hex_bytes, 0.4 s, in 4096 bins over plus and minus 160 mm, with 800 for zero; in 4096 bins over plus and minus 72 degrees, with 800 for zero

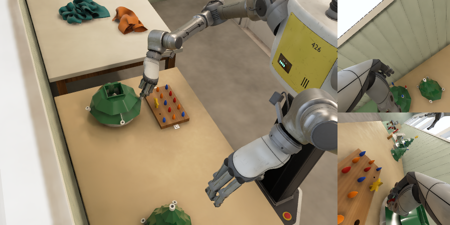R -52 970 972, -40 90 -15, 11 -11 -99, 4, tips 17 38 134, 26 58 136, 7 59 135, -11 46 60. L 184 617 350, 0 100 0, 91 0 41, 104, tips 9 10 133, 25 -112 135, 6 -113 135, -11 -113 131. Base. Camera 1059, 4 75 66, 100 -6 0

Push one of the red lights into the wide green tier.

801801819800800800FFF800800800800800800800800800800800800800800800800800800000800800800800800800800800800800800800800800800
